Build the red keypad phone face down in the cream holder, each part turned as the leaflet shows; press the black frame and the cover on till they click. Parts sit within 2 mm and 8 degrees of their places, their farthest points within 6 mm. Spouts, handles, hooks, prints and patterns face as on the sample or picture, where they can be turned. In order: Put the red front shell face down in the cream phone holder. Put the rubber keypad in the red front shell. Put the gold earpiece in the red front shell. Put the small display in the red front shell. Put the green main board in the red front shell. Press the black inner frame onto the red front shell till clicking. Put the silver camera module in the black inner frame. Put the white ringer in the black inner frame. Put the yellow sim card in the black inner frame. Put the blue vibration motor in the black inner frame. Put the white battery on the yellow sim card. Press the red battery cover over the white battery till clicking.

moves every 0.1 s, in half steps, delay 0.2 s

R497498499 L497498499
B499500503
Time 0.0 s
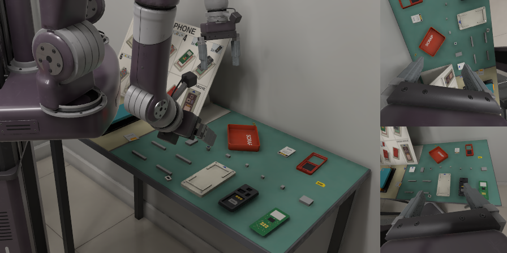C529 R510626469539565566586499450094e484520430 L530620558512596475407502464094e479514557

B498500513
B495501525
B492501538
R497498502 B490501549
B489501558
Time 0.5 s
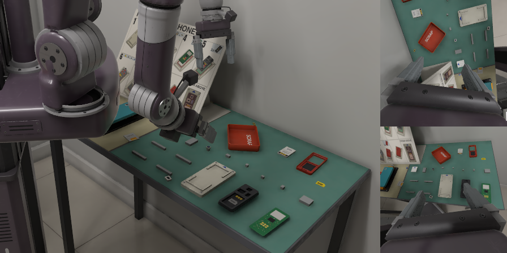C529 R510626473535565568589499454094e485520432 L525620563513596476409502459094e475514559

B487501566
B485500572
B485500576
B485501577
B485501577
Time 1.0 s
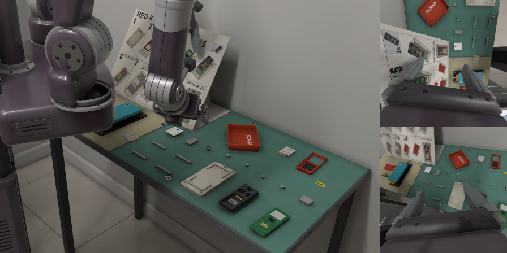C529 R506626490521565573596499473094e491520446 L502620581518596479419502441094e453514567

B485501574
B486501568
B488501561
B490501553
B492501542
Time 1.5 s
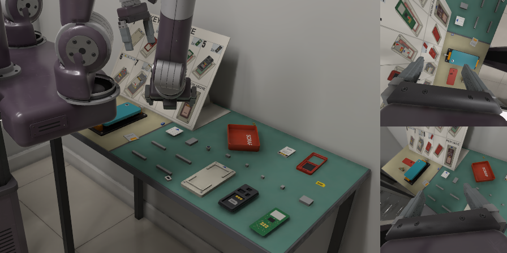C529 R494626512498565576600499503094e493520464 L464620598524596485441502420094e423514570

B494500530
B496500517
hold
hold
hold
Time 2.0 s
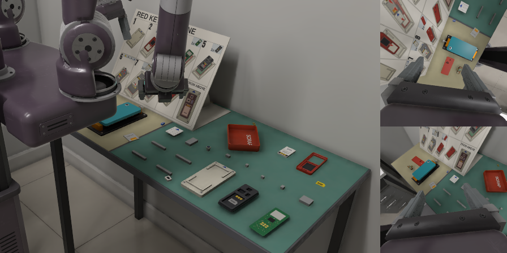C529 R488626520489565575599499515094e492520474 L447620602526596488451502413094e408514569

hold
hold
hold
R499500498 L499500498
R499512498e500512500 L499512498e500514500
R499528498e500530500 L499528498e500530500
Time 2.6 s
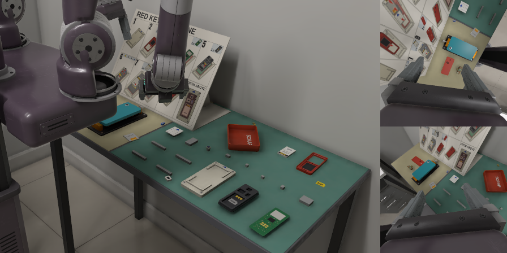C529 R488626520489565576599499515094e492520474 L448620602525596488450502413094e408514569

R497542499e500542500 L497542499e500542500
R497550499e505552501 L497550499e502548503
R499552498e505552501 L499552498e502548503
R499546498e502546499 L499544498e500546500
R499544498e500544500 L499542498e499544498
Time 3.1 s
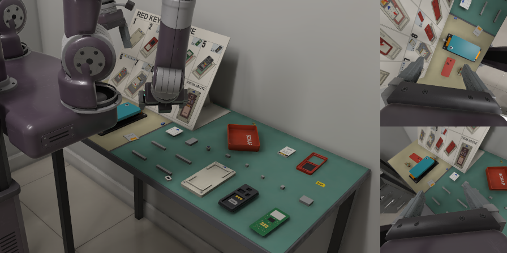C529 R488634520489565576599499515094e493529474 L448627602525596488450502413094e409523569

R496542498e500544500 L497542499e500544500
R496536498e495538499 L499536498e499540498
R499522498e489522497 L499520498e496530493
hold
R499498498
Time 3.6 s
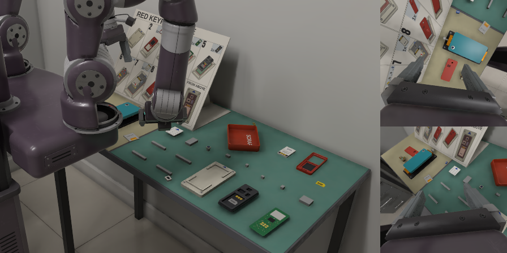C529 R488647520489565576599499515094e493541474 L448641602525596488450502413094e409535569

hold
hold
hold
R512496500500504500500
R529492499497506499500
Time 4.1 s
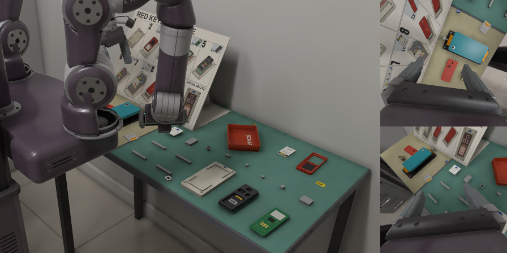C529 R488648520489565576599499515094e492542474 L448641602525596488450502413094e408536568

R556494497493512500500
R580496497490518499471
R602500499490522499500
R617502500488526500500
R625506498486528499500
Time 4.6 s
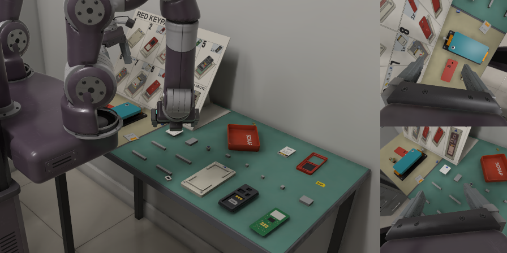C529 R500647520495568573600500507085e493539473 L448641601525596488450502413094e408536568

R625506498486528499500
R623508496487528501500
R625510498487528501500
R625512498487528501500
R625514498487528501500
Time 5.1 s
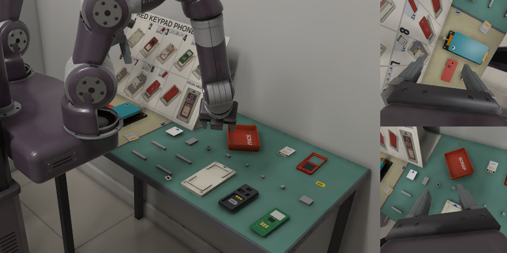C529 R532649520511576564599501483065e501540475 L448641601525596488450502413094e408536568

R625516498488528503500
R625518498488528503500
R625522498488528503500
R623526499488528503500
R621532500490528503500
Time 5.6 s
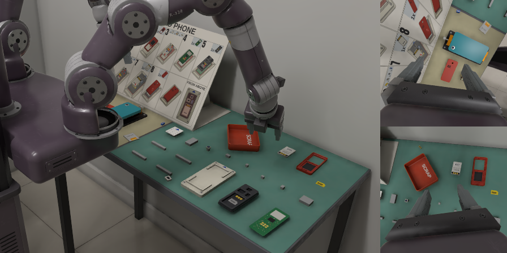C529 R565654521522583551591501459065e514548479 L448641601525596488450502413094e408536568

R617540500490528503500 L497500499
R598548500492522502500
R576552499494518501500
R546546498496512500500
R521534499
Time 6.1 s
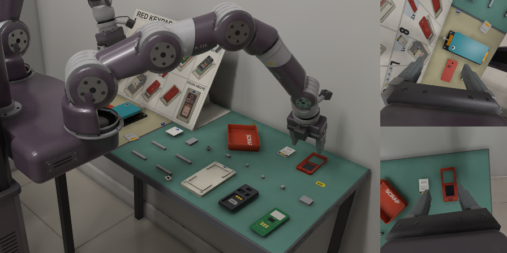C529 R594663521527589538581501441065e527570483 L448642601525596488450502413094e408536568

R505516501
R498504501
hold
R497498499
hold
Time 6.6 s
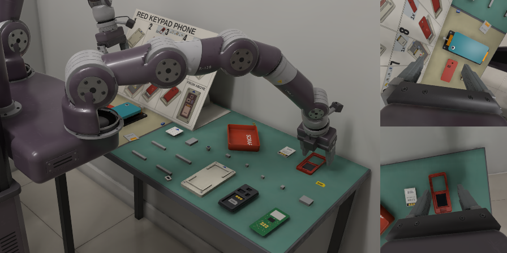C529 R603672522528590534576500436065e530582484 L448641601525596488450502413094e408536568

hold
R497498499
hold
R495496499
hold
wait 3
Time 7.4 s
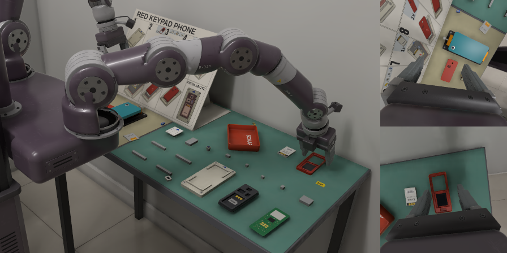C529 R602672521529590534576500436065e530581484 L448642601525596488450502413094e408536568

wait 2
R495500508
R494504513
R493506516
R492506514501500502492
R495506508
R497506502
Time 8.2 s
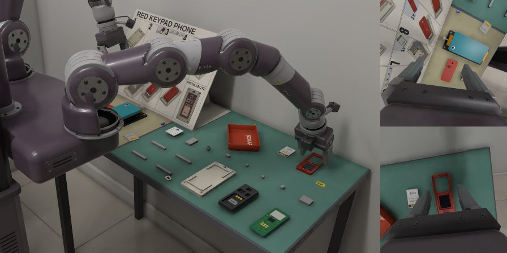C529 R601674524528590534576500436065e530582486 L448642601525596488450502413094e408536568

R497510499
R497514499
R497510499
R499502498499500498489
R499498498
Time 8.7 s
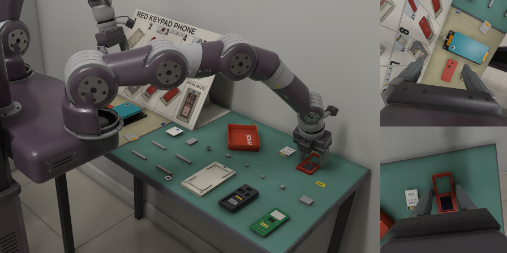C529 R601677525528590534577501436057e530585486 L448642601525596488450502413094e408536568

hold
hold
R497496499502500499497
R497490499
R496480500500498500500
R486468497495490499500
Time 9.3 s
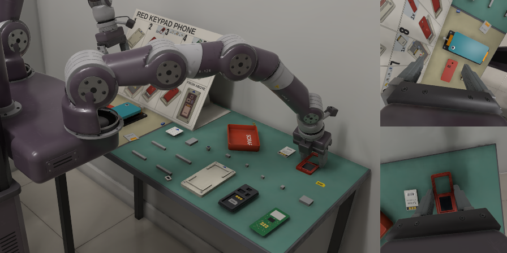C529 R601677525528590534577500436049e530586486 L448642601525596488450502413094e408536568

R476462491489480497500
R461462486480464498500
R445466482472448496500
R435470476469436495500
R429476475468430498500
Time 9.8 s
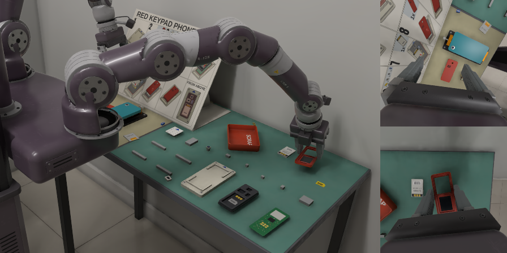C529 R596669523524592530588492453049e528576486 L448642601525596488450502413094e408536568

R429482475469426500500
R429486475472426503500
R429488475473426505500
R429490475474426506500
R428492473477424509500
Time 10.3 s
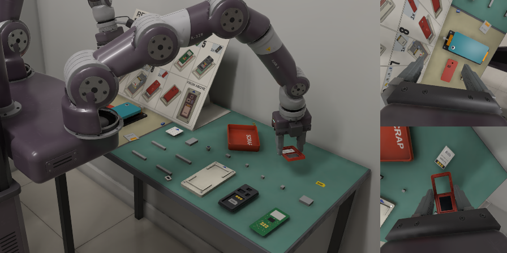C529 R578664516512598516597485518049e523561487 L448642601525596488450502413094e408536568

R430494472478424511500
R429496475482424513500
R429496475483424515500
R429498475485424518500
R431500474486426520500
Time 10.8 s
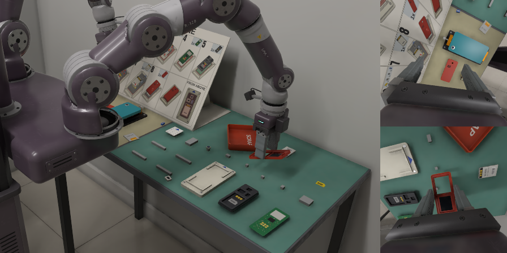C529 R560663509499600501562500578049e518554489 L448642601525596488450502413094e408536568

R431500474490426522500
R431502474491426524500
R429506475495426526500
R429508475496426528500
R431510474498428532500
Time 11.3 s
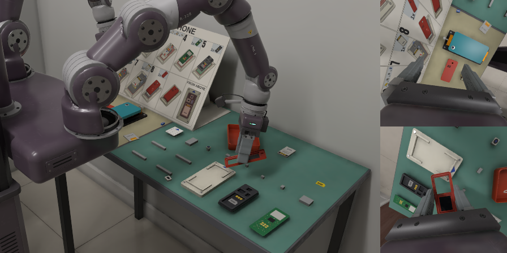C529 R542663502485598485497515599049e514550491 L448642601525596488450502413094e408536568

R433512475500432531500
R440516478501438529500
R448518480502448527500
R464520487502464520500
R479520492502480511500
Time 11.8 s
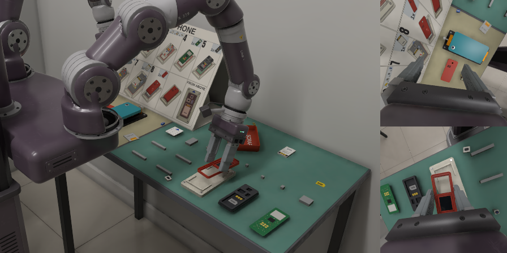C529 R525667495473592471436506577049e513552495 L448642601525596488450502413094e408536568

R488514496500492504500
hold
R500500500500500500500
hold
hold
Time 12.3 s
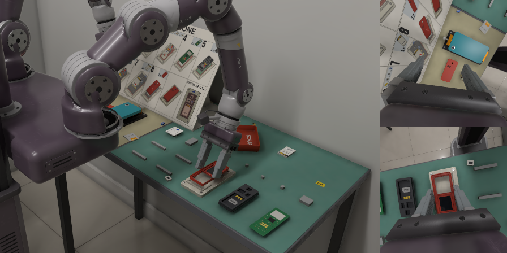C529 R521671494471590468426500568049e514555497 L448642602525596488450502413094e408536568

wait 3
R498502504502500499500
R497508507503498498500
R497508507
R498506501
R499506498
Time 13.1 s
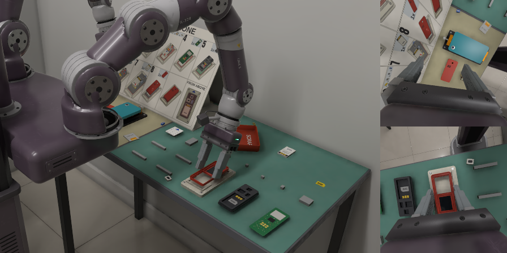C529 R521672494471590468426500568049e514556497 L448642601525596488450502413094e408536568

R499508498
R497506499
R497504499499500498510
R499504498500500500505
hold
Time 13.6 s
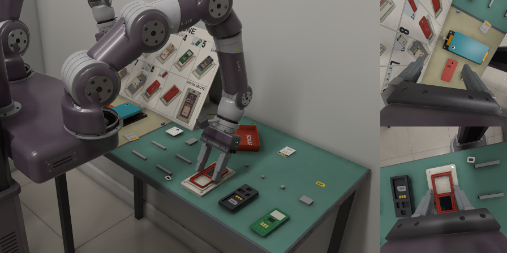C529 R521674495471591469426500567049e514558498 L448642602525596488450502413094e408536568

hold
R497496499
R497488499
R498478501501500497500
R496466512502500496500
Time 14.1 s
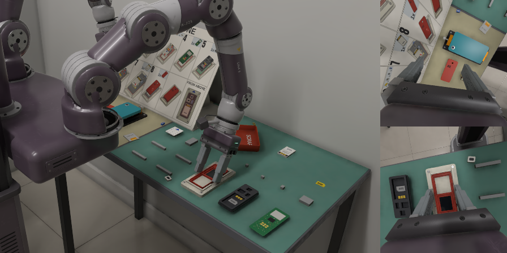C529 R521675495471590469426500567054e515558498 L448642601525596488450502413094e408536568

R489458528504500495500
R476458557508500493500
R467462585513500490500
R459472606515500486500
R456484617519502484500
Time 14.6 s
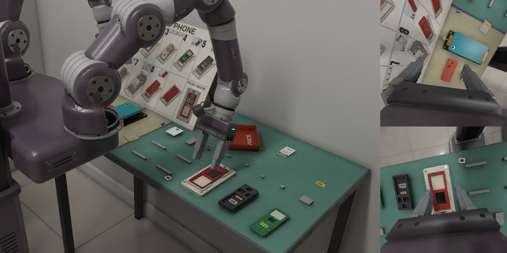C529 R519666501475593472426501567054e508550500 L448642601525596488450502413094e408536568

R455494620519502484500
R457500619520500483500
R458510621521500485500
R459518618520502486500
R462528604518500487500
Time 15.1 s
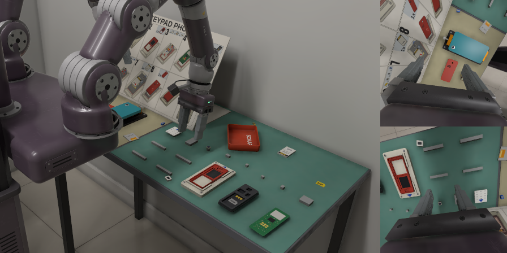C529 R507663532489598486426501567054e493545512 L448642602525596488450502413094e408536568

R469536584514500489500
R481536553510500494500
R490530527507500496500
R496518509
hold
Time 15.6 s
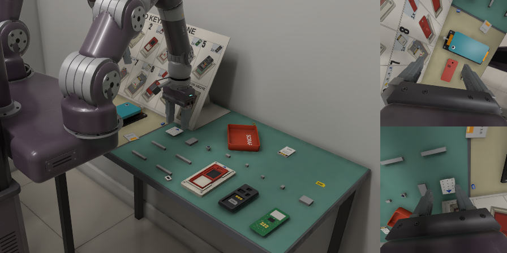C529 R498669555499600498426501567054e483552524 L447642602525596488450502413094e408536568

R499500498
hold
R501500497
hold
hold
hold
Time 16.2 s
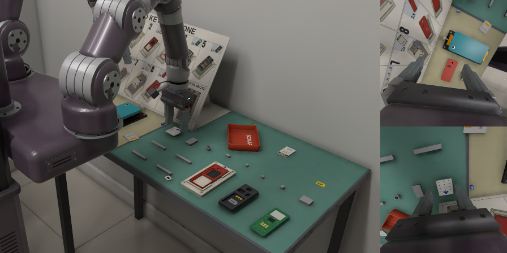C529 R497673557500600500426500567054e483554525 L447642602525596488450502413094e408536568

hold
hold
R501498497
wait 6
R493506500
R488510500501500502494
R491510501
R496508500
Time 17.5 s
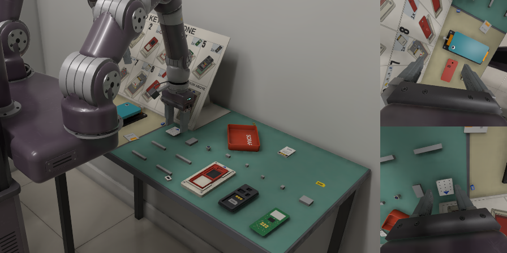C529 R497673557500600500426500567054e483555525 L448642602525596488450502413094e408536568

R499510498
R501510497
R501506497
R499502498
hold
